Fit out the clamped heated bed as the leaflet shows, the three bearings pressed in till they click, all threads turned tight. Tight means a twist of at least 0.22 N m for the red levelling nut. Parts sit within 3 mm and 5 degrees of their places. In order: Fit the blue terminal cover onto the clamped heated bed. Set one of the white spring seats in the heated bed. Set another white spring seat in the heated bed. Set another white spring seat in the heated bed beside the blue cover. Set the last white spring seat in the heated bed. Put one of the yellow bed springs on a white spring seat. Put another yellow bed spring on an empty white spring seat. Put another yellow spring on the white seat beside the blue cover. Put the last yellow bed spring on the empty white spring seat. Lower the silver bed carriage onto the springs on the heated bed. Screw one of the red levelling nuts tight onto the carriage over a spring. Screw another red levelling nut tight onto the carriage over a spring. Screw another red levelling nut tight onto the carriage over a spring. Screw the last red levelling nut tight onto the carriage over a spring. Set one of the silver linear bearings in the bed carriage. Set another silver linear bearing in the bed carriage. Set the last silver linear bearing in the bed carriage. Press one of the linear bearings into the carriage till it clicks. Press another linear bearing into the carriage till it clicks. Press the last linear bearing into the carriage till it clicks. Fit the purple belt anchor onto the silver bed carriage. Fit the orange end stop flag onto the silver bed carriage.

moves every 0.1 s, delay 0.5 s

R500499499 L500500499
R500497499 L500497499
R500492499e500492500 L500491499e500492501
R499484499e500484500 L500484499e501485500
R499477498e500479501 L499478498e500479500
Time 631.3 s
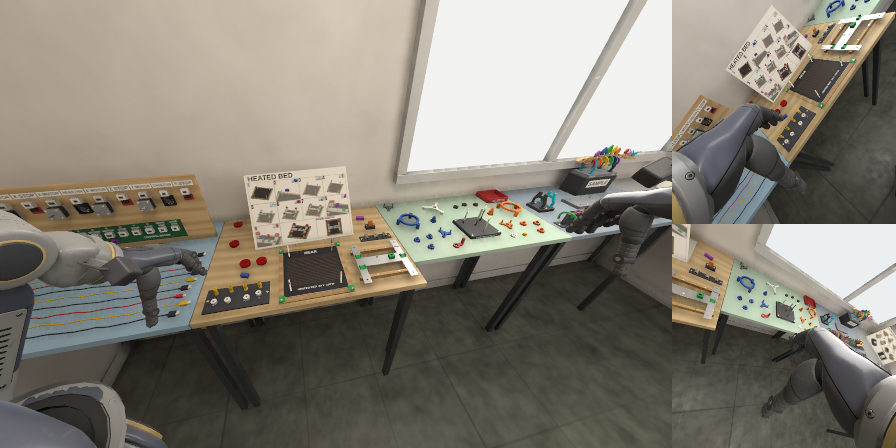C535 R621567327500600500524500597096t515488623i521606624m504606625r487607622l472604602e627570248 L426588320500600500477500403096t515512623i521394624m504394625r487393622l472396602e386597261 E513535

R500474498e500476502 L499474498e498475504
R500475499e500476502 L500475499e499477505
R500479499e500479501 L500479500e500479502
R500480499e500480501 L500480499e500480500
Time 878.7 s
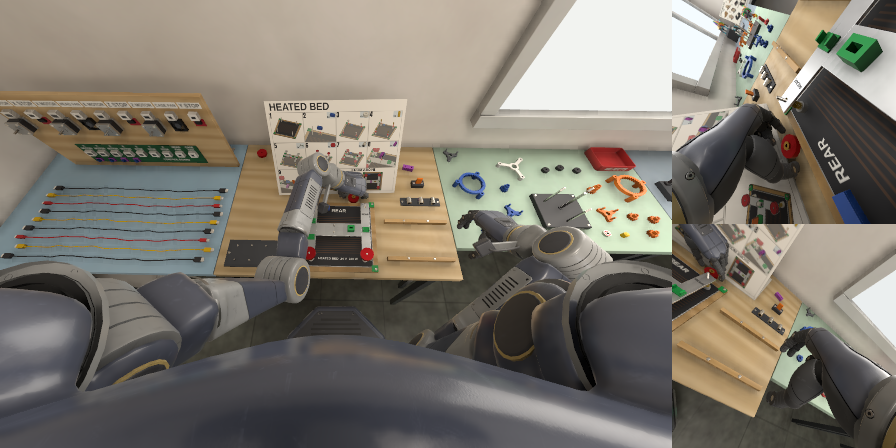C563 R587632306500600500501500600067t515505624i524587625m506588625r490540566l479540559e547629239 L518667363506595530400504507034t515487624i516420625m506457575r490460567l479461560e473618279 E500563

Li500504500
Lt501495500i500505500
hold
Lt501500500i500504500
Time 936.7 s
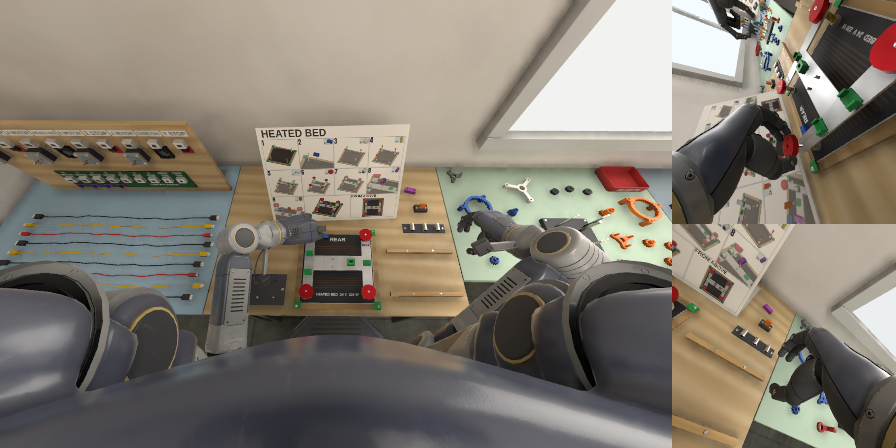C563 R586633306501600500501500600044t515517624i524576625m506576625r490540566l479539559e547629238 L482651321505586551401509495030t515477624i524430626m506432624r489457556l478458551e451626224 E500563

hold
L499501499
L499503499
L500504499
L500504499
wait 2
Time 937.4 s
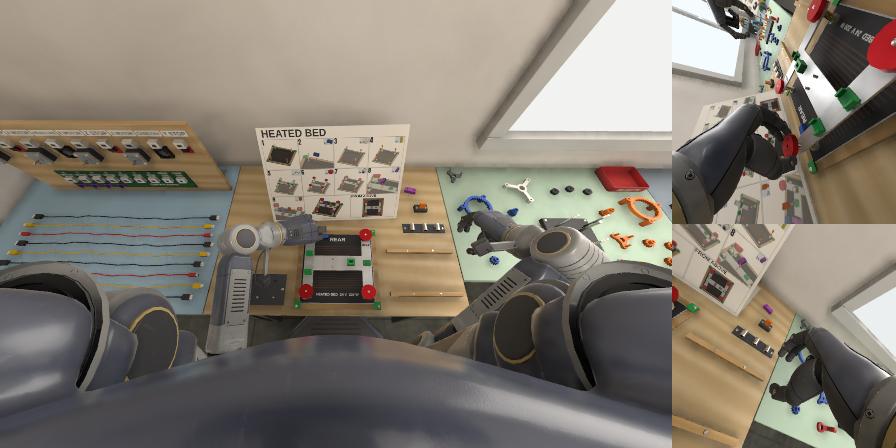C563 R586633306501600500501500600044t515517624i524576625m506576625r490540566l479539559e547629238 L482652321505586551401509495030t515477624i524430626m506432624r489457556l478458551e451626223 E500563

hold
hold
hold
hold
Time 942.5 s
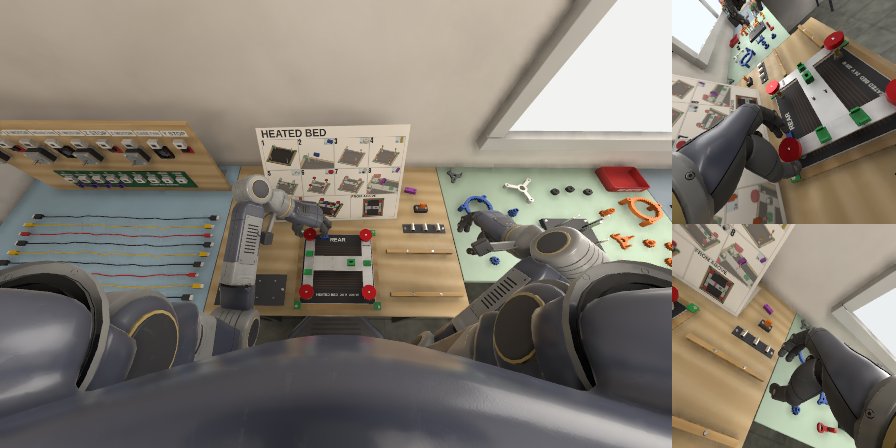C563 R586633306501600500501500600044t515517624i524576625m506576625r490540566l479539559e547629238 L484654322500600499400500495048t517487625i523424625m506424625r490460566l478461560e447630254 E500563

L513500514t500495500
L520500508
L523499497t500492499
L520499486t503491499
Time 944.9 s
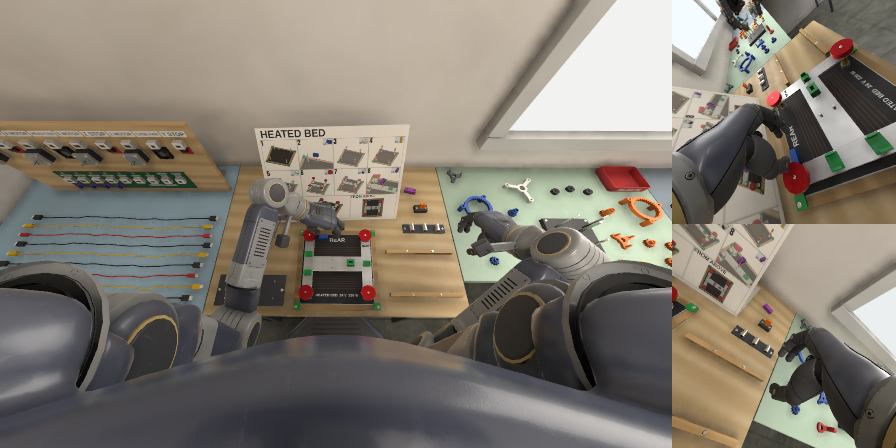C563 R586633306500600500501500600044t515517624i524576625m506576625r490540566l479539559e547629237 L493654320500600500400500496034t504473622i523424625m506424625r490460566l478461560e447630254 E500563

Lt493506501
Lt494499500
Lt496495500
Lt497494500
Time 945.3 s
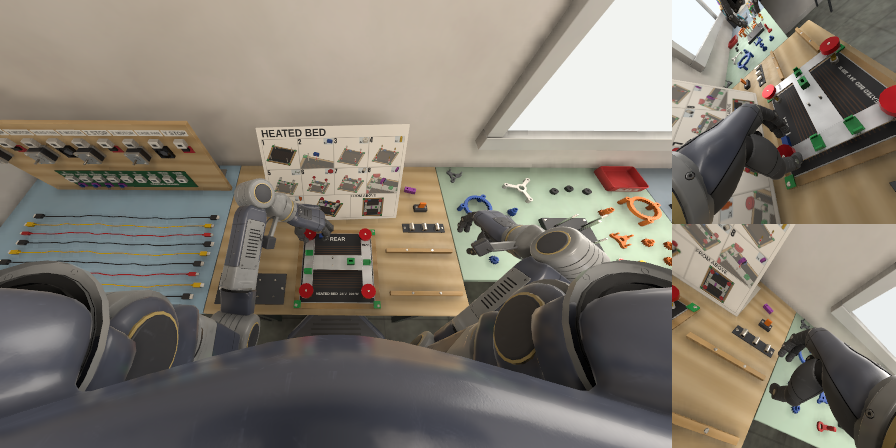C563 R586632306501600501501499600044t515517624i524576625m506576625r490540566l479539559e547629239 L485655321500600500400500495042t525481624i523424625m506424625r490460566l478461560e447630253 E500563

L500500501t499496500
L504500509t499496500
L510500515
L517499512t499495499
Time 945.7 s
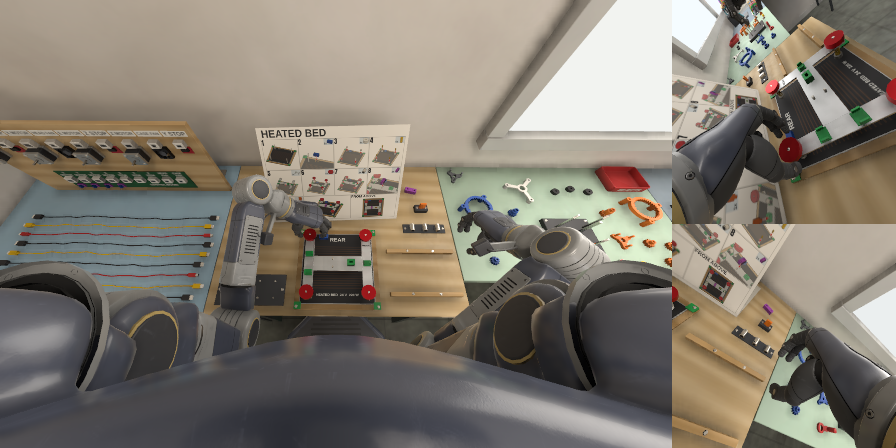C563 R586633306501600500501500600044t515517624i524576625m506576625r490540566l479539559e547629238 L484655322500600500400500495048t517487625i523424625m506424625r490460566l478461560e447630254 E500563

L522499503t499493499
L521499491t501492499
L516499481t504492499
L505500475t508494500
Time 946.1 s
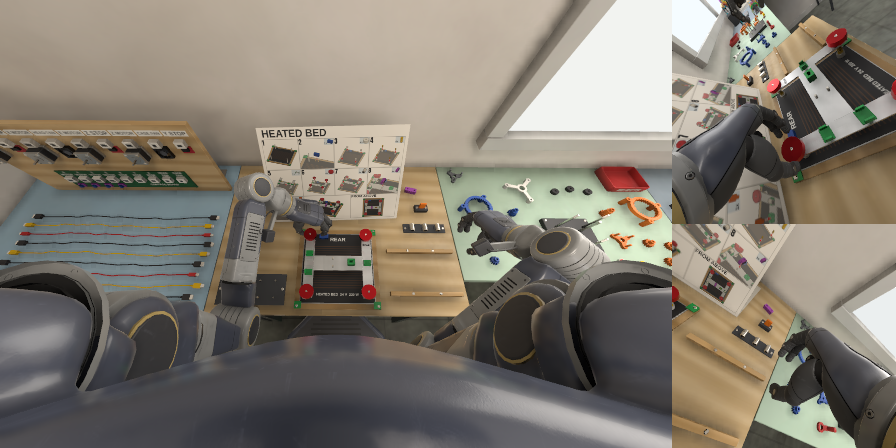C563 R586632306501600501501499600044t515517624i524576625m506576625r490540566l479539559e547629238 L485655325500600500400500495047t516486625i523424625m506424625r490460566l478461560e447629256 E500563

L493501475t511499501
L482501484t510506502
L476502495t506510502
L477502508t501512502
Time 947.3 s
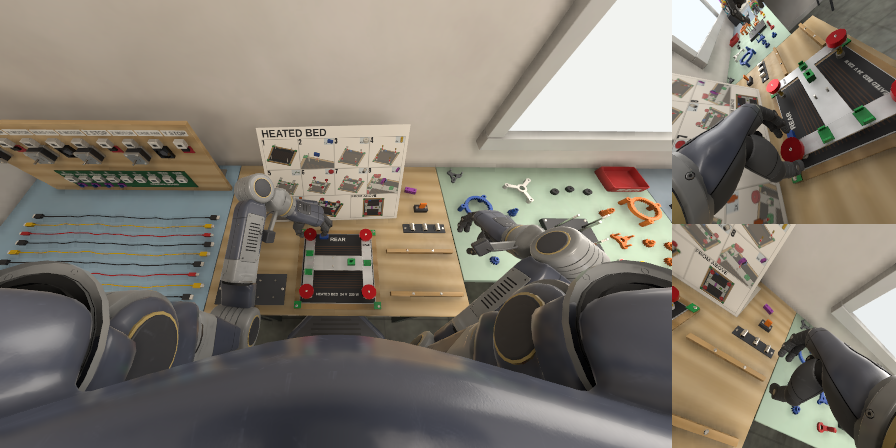C563 R586632306501600500501500600044t515517624i524576625m506576625r490540566l479539559e547629238 L485655324500600499400500495050t521489625i523424625m506424625r490460566l478461560e447629256 E500563

L494500474t513492500
L483502481t514501501
L475502492t512510502
L475502506t506514503
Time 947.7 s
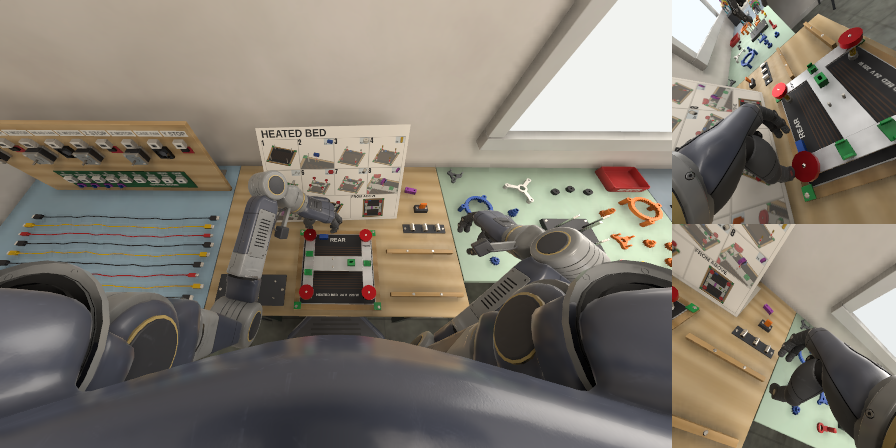C563 R586633306501600500501500600044t515517624i524576625m506576625r490540566l479539559e547629238 L492655326500600500400500495051t507491624i523424625m506424625r490460566l478461560e447629259 E500563

L481501517t500516503
L490501514t495513502
L496500506t494508500
Lt493503500
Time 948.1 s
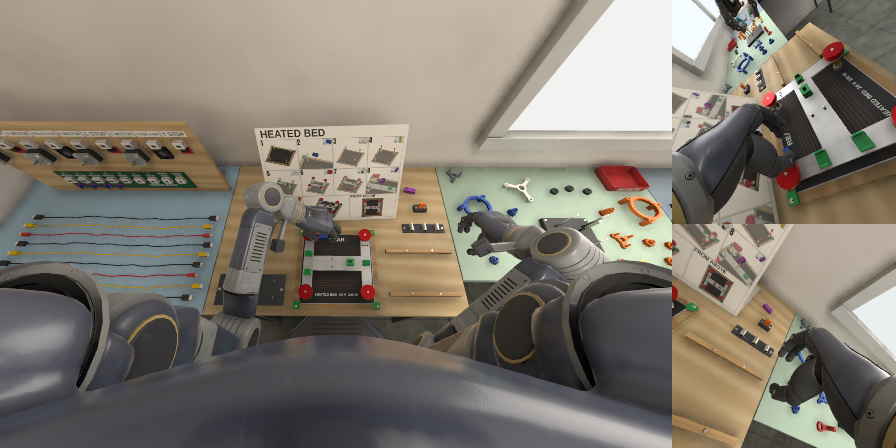C563 R586633306500600501501499600044t515517624i524576625m506576625r490540566l479539559e546629238 L489655318500600500400500496029t517468622i523424625m506424625r490460566l478461560e446630252 E500563

Lt495497500
Lt497495500
Lt499495500
L502500504
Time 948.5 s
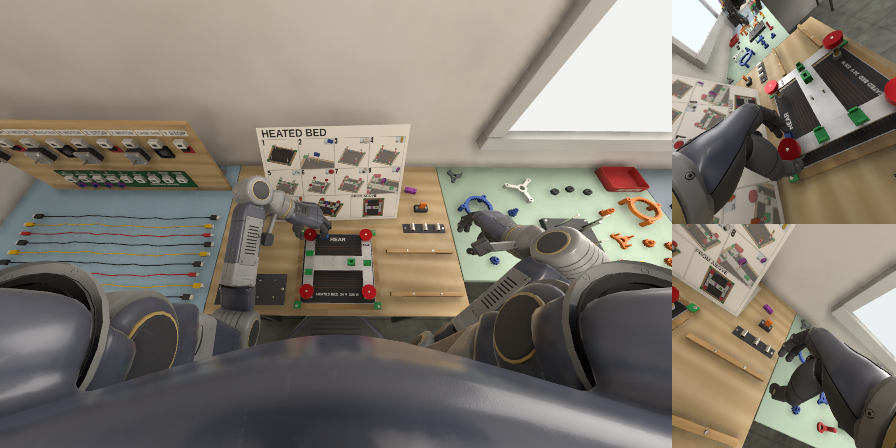C563 R586633306501600500501500600044t515517624i524576625m506576625r490540566l479539559e547629238 L484655322501600500400500495047t521486625i523424625m506424625r490460566l478461560e447630254 E500563

L507500513t500497499
L513500515
L520499509t499494499
L522499498t499492499
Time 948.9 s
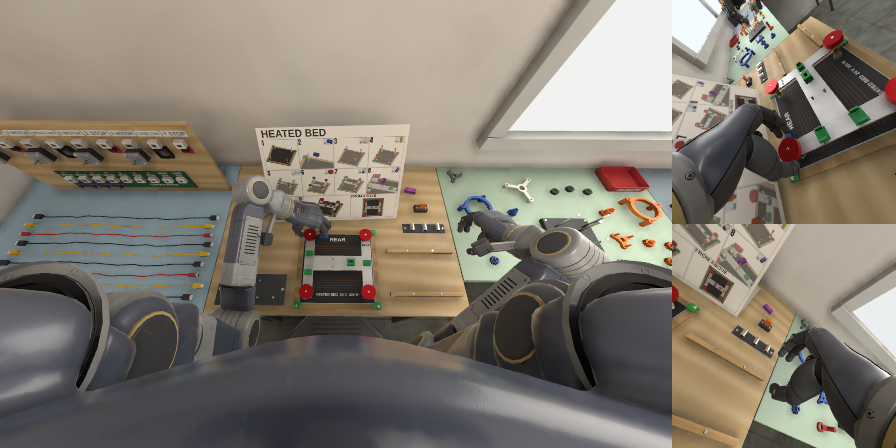C563 R586632306501600501501499600044t515517624i524576625m506576625r490540566l479539559e547629238 L483655322500600500400500495046t515485625i523424625m506424625r490460566l478461560e447630254 E500563

L520499486t502491500
L512499478t505491500
L500500474t509495500
L492501475t509501501
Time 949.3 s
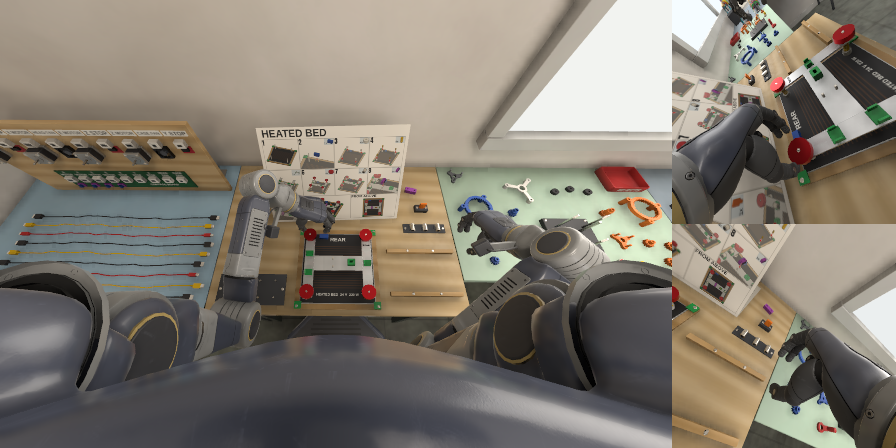C563 R586632306501600500501500600044t515517624i524576625m506576625r490540566l479539559e547629238 L487655327500600500400500495049t514488624i523424625m506424625r490460566l478461560e447629258 E500563

L491501480t508507502
L486500490t504507501
L475500500t499505501
L473500509t497504500
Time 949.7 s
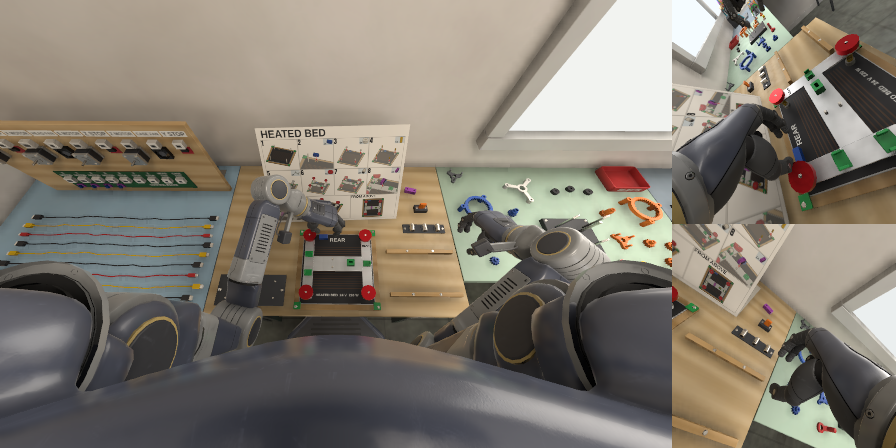C563 R586633306500600500501500600044t515517624i524576625m506576625r490540566l479539559e547629237 L494655321500600500400500496035t510474623i523424625m506424625r490460566l478461560e447629256 E500563

L481499517
L491499516500489500500t498501500
L497500507500471500500
L500500500500458500500
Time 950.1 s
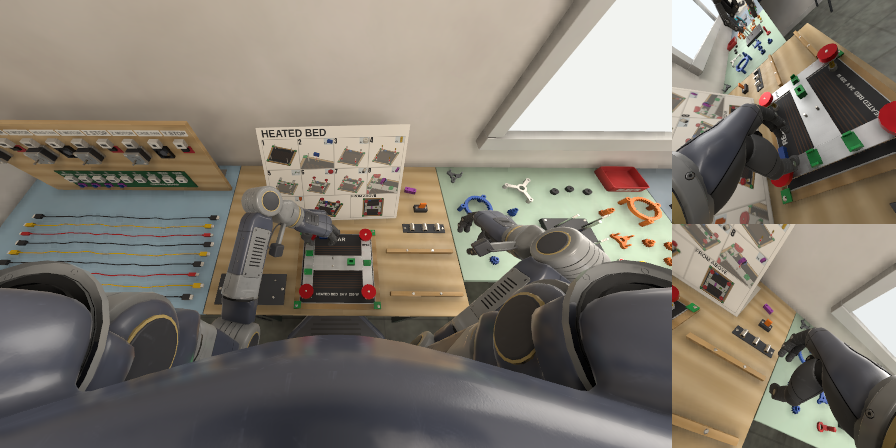C563 R586632306501600501501499600044t515517624i524576625m506576625r490540566l479539559e547629238 L488655316500600500400500495040t519480624i523424625m506424625r490460566l478461560e447630249 E500563

L500499498500454500500
L500498498500454500500
L500499499501454501500
L500500500501454500500
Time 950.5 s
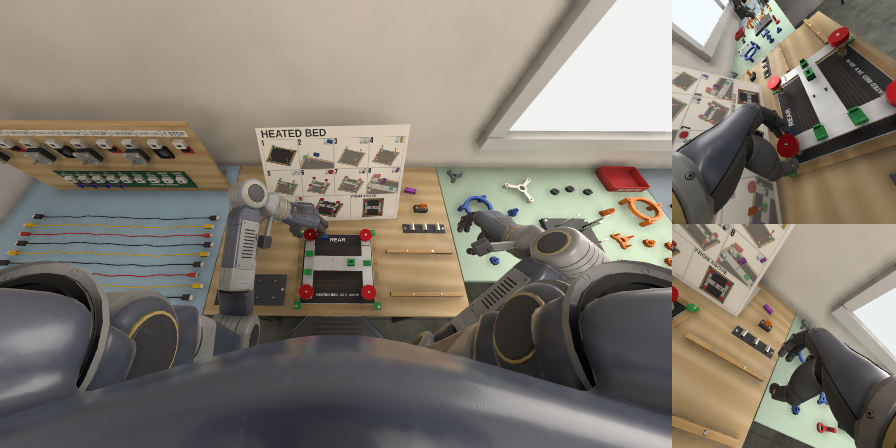C563 R586633306501600500501500600044t515517624i524576625m506576625r490540566l479539559e547629238 L481655322501600500402500482043t515482624i523424625m506424625r490460566l478461560e447630251 E500563

L501499500500455500500
L501499499500455500500
L500499499500454500500
L499500500500454500500
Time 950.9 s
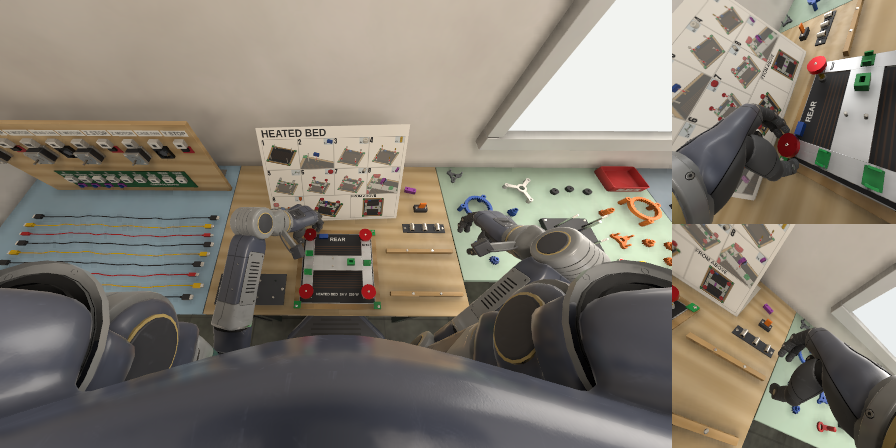C563 R586632306501600501501499600044t515517624i524576625m506576625r490540566l479539559e547629238 L481655322500600499436499423043t515482625i523424625m506424625r490460566l478461560e448629235 E500563

L499500500500454500500
L499500500500453500500
L499499500500453500500
L498499500500462500500t500492500i501508500m500507500
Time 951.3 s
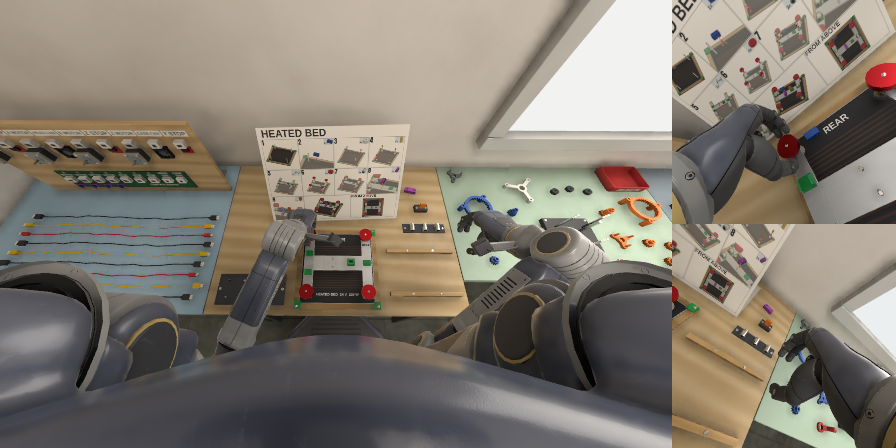C563 R586633306501600500501500600044t515517624i524576625m506576625r490540566l479539559e547629238 L482655322500600499499499400043t515482625i523424625m506424625r490460566l478461560e445628230 E500563

L498499500499481500500t500488500i501512500m500512500
L498500499499496500500t500491500i500509500m500508500
Lt501490498i499501499m500501499r500500499l501500499
L498500500499501500500t503472490i498508496m499508495r500500497l501500497
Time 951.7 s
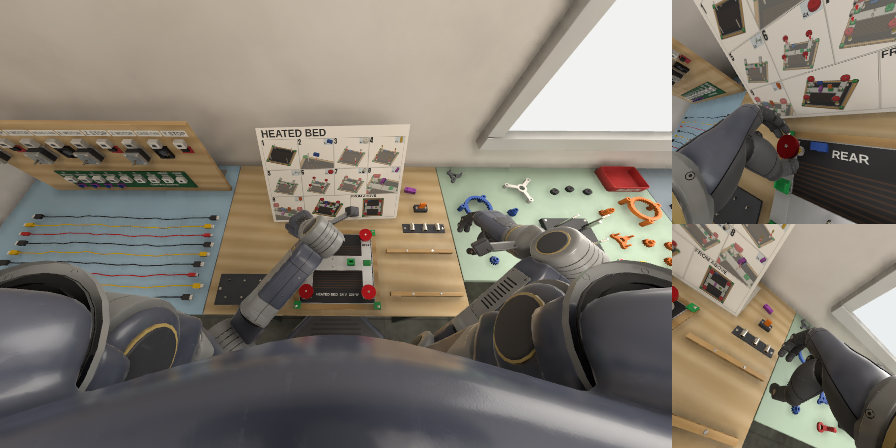C563 R586633306501600501501499600044t515517624i524576625m506576625r490540566l479539559e547629238 L482655322501600500564500423043t515482625i523424625m506424625r490460566l478461560e445630246 E500563

L498500500499501500500t505457481i497517493m499516492
L497499500500501500500t505457480i498519493m499517492r500500497l501500497
L497499500501501500500t504456480i497522493m500520492r500500497l501499497
L497499500501510500500
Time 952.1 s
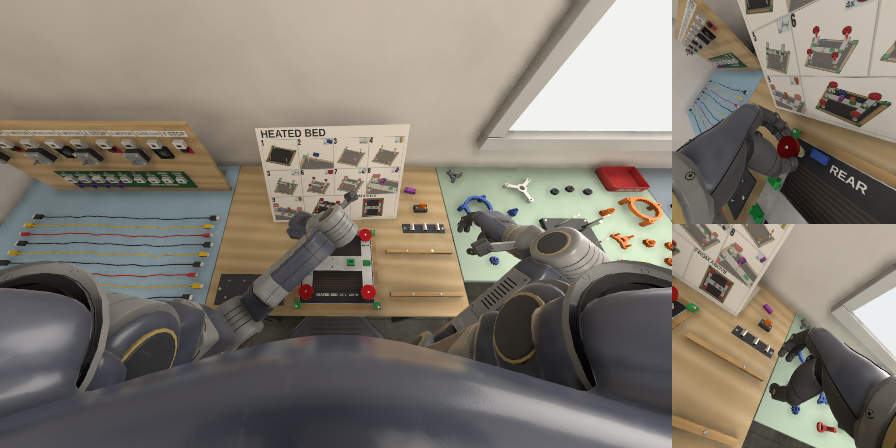C563 R586633306501600501501499600044t515517624i524576625m506576625r490540566l479539559e547629238 L481655322500600501581500441033t515479625i524432626m506431626r490460566l478461560e447629257 E500563

L497499501500528500500i497521493r500500497l500500498
L498499501500541500500r500499497l500500498
L498499501501545500500
L498499501501546500500
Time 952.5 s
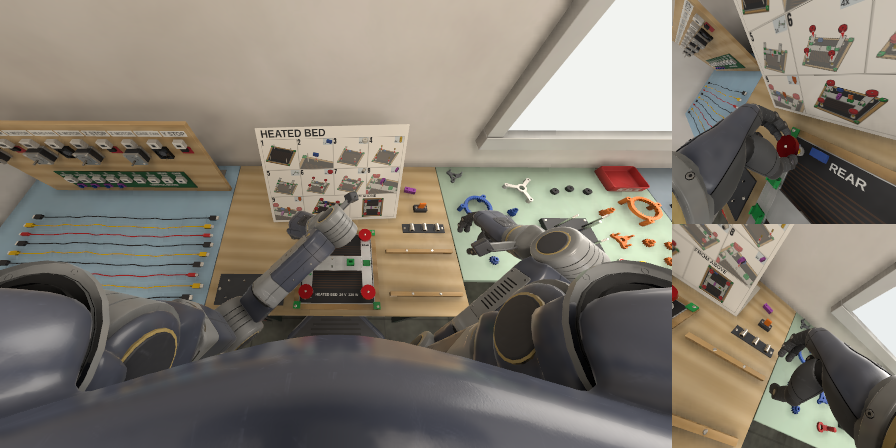C563 R586633306500600500501500600044t515517624i524576625m506576625r490540566l479539559e547629238 L481655322500600500580500440029t516476624i524432624m505431624r490460562l479461556e447629257 E500563

L499499501501547500500t502456480i497520493r500499498l500499498
L499499501501547500500
L499499501502546500500
L499498501502538500500t501457480m499519492r500499499l500499499
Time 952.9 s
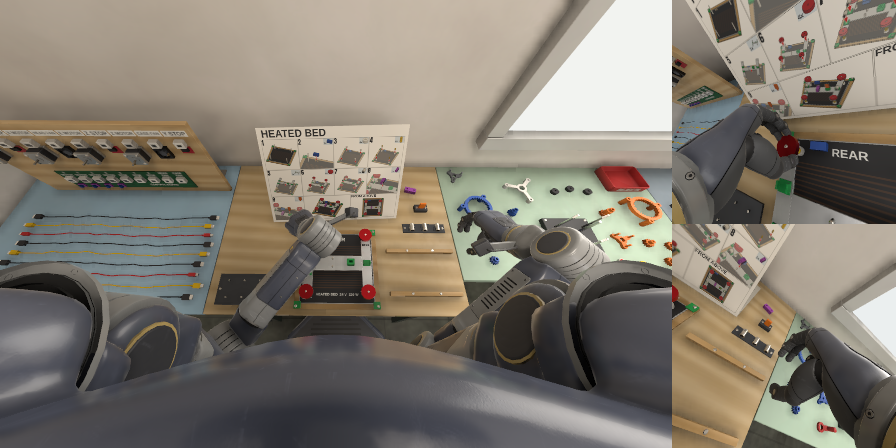C563 R586633306500600501501499600044t515517624i524576625m506576625r490540566l479539559e547629238 L482655322501600499546499411029t517476624i524433625m507432624r490460559l479460553e445630245 E500563

L499498501502520500500
hold
Lt498458481i498519494m499517493r499499500
hold
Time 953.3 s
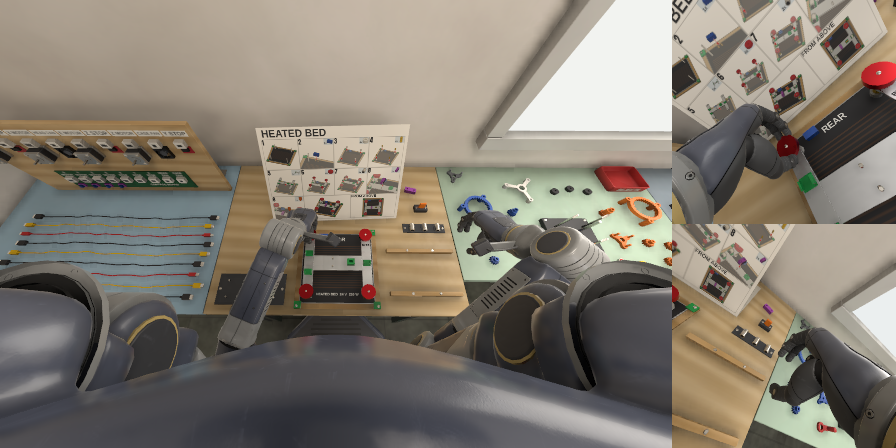C563 R586633306501600501501499600044t515517624i524576625m506576625r490540566l479539559e547629239 L482655322500600498478498402029t517476624i524432625m507432624r490459557l478459551e446628230 E500563

L499498501501506499500
L499499502501517500500t497459482
L499499502501525500500
L499499502501528500500
L500498502501523500500t495460483
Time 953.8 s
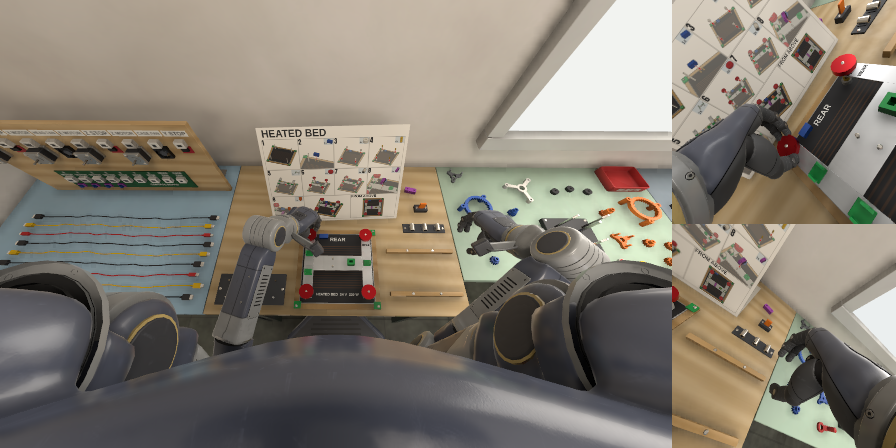C563 R586633306501600501501499600044t515517624i524576625m506576625r490540566l479539559e547629238 L482655322500600499454499411029t519476624i524432625m506432624r490458556l478458551e447628230 E500563

L500498502501513500500
Lt493460483i497518494
Lt493461483
Lt492461483
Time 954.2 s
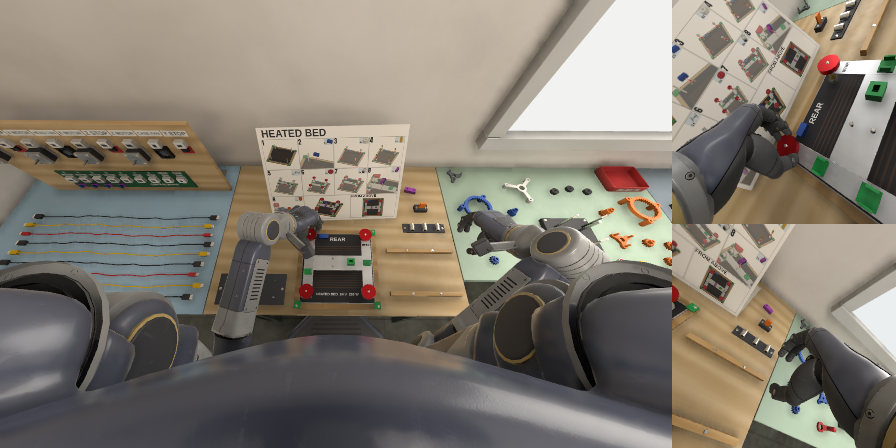C563 R586632306501600501501499600044t515517624i524576625m506576625r490540566l479539559e547629239 L482655322500600499437500423028t519475624i525433625m504432625r490457556l478458551e447628233 E500563

L500499501501506499500m502516493
L500499501501517499500
L500499501501526500500
L500499501501529500500t491461482
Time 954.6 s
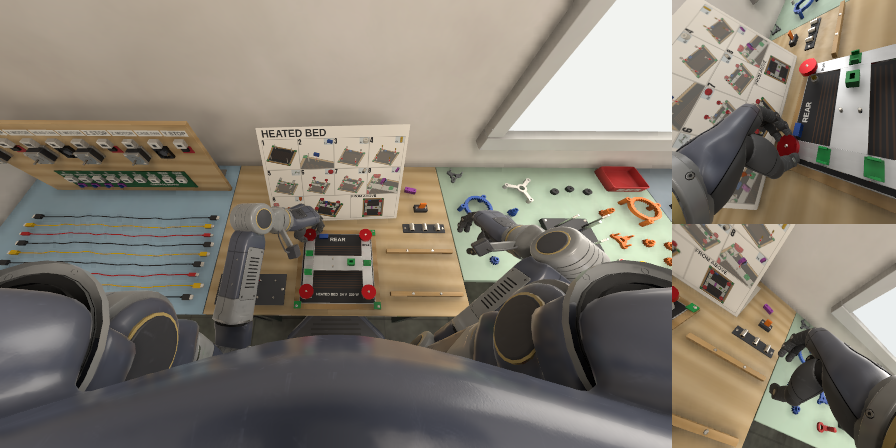C563 R586633306501600501501499600044t515517624i524576625m506576625r490540566l479539559e547629238 L482655322500600499422499437028t520475624i525433625m504433624r490457556l478458551e448629237 E500563

L500499501500524500500
L500499501500513500500
Lt490460482
hold
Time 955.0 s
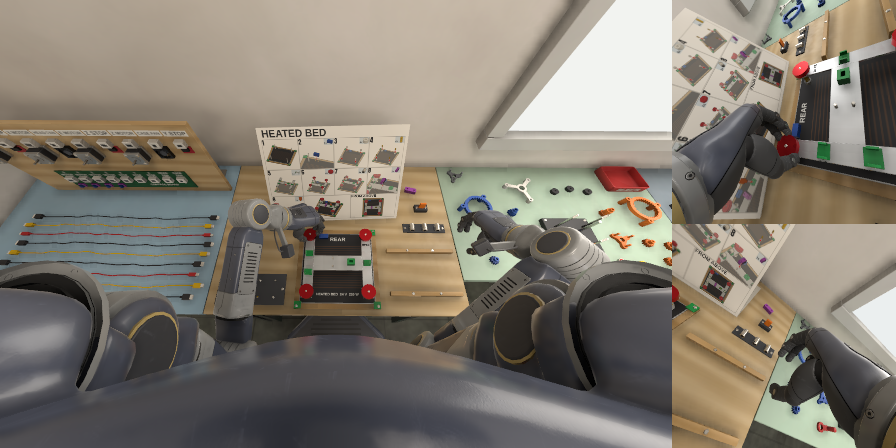C563 R586632306501600501501499600044t515517624i524576625m506576625r490540566l479539559e547629239 L482655322500600500413500450028t520476624i525433625m506432625r490457556l478458551e448630240 E500563

hold
L500499501501519500500
L500499501501533500500
L500499501501525499500
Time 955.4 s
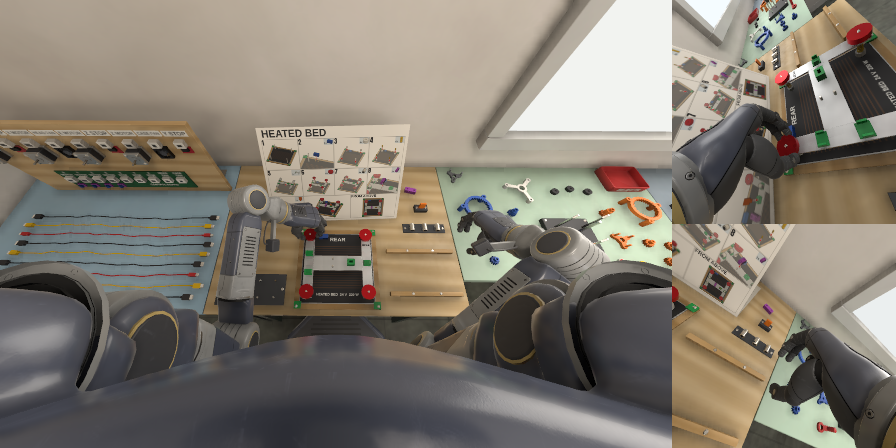C563 R586633306501600501501499600044t515517624i524576625m506576625r490540566l479539559e547629238 L482655322500600499404500473028t520475624i525433625m506432625r490457556l478458551e448630248 E500563

hold
hold
Lt489460481m500518493
L500499501501505500500
L500499501501515500500
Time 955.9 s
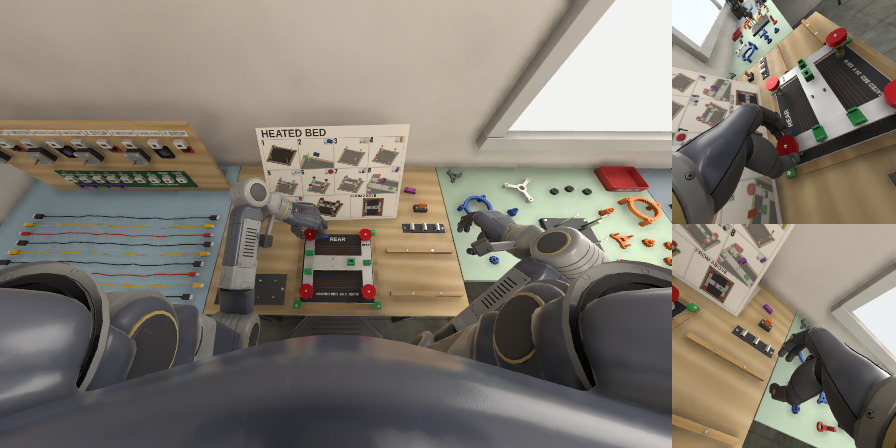C563 R586632306501600501501499600044t515517624i524576625m506576625r490540566l479539559e547629239 L482655322499600499400499496028t520475624i525433625m506432625r490457556l478458551e447630255 E500563

L500499501501523500500
L500499501500518499500
Lt493467488i498514496m500514495
L499499501501504500500t495489498i499505499m500505499
